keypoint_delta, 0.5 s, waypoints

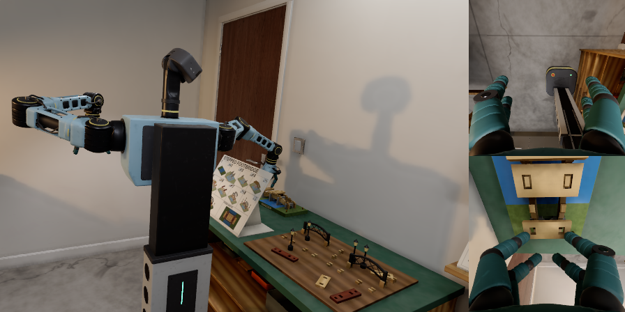R 225 476 1781, -9 98 14, -84 0 -54, 50, tips 19 -33 131, 19 34 131, -19 16 128, -19 -16 128. L -606 288 1395, 0 100 0, 86 0 51, 112, tips 19 66 131, 19 -66 131, -19 -66 131, -19 66 131. Base. Camera 567, 2 18 98, 100 -9 0

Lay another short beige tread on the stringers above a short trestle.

R499514500488501491513501508t500510498i500481496m500499500r500501500 L500500500 B500500500
